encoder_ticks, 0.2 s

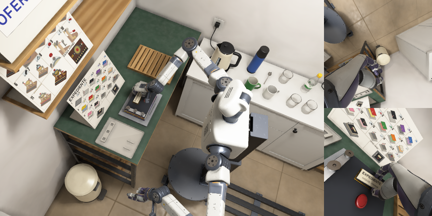R joints 84 53 -110 111 33 -69 88, 554 -268 86, 2 -13 -99, 98 -21 5, 31, tips 16 23 124, 24 69 125, 7 70 125, -10 43 56, -22 42 51. L joints 46 95 -72 131 46 -43 -125, 463 403 160, 95 -3 -31, 31 1 95, 10, tips 15 -34 124, 24 -59 125, 7 -60 125, -10 -40 66, -21 -39 59. Torso joints 778. Camera 398 645 1703, -1 -46 -89, -98 -17 10
3003,2653,794,3316,2429,1266,3051,31,16,23,124,24,69,125,7,70,125,-10,43,56,-22,42,51,2575,3128,1231,3533,2569,1558,630,10,15,-34,124,24,-59,125,7,-60,125,-10,-40,66,-21,-39,59,778

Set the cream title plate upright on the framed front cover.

3000,2651,794,3314,2426,1268,3053,17,17,38,121,23,63,124,6,63,123,-10,43,56,-22,42,51,2575,3129,1231,3533,2569,1559,630,10,15,-34,124,24,-59,125,6,-60,125,-10,-40,65,-21,-39,59,778
